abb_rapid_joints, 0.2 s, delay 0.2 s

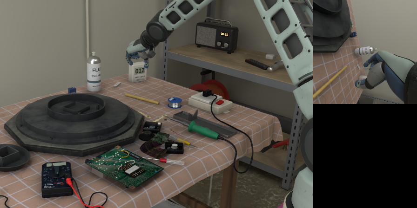R joints 23 40 12 88 -41 5 -10, 1055 -285 151, 23 -46 -86, 92 38 4, 28, tips 12 11 104, 13 67 105, 5 37 63, -8 34 56, -18 33 50. Camera 21 763 577, 62 -69 -37, -73 -68 4
MoveAbsJ [22.6,40.3,12.1,88.0,-40.9,5.1,-9.9], vmax, fine, tool0;
g_MoveTo 28.4;
Set_thumb [12.2,11.1,104.4];
Set_index [12.6,67.3,105.0];
Set_middle [4.8,36.8,62.5];
Set_ring [-8.3,33.8,55.5];
Set_little [-17.5,33.2,50.1];

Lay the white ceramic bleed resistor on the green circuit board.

MoveAbsJ [27.3,53.4,19.6,70.6,-44.4,9.4,-18.4], vmax, fine, tool0;
g_MoveTo 28.3;
Set_thumb [12.3,10.9,104.4];
Set_index [12.6,68.0,105.2];
Set_middle [4.8,36.8,62.6];
Set_ring [-8.4,33.8,55.5];
Set_little [-17.3,33.2,50.2];
